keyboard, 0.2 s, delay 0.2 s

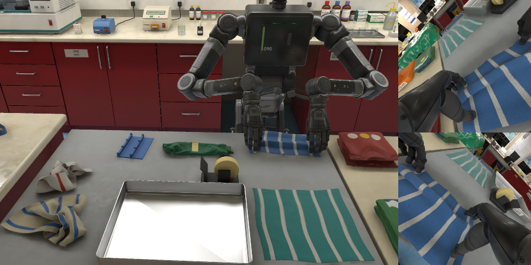R 220 703 1139, 0 100 3, 2 3 -100, 93, tips 15 -6 125, 21 99 126, 4 106 125, -13 100 121, -28 99 105. L 430 703 1108, 1 100 4, 10 -4 99, 71, tips 15 -6 125, 21 -89 126, 5 -94 125, -13 -88 122, -28 -90 109. Base. Camera 1520, 0 51 86, 100 0 0

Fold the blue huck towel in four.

R> r4 s2 k3 x6 thumb 0 -25 -2 index 0 15 -2 middle 0 3 -1 L> r2 s2 k2 j1 z14 thumb 0 4 0 index 0 -6 -1 middle 0 -2 0 ring 0 -6 0 little -1 -5 -1
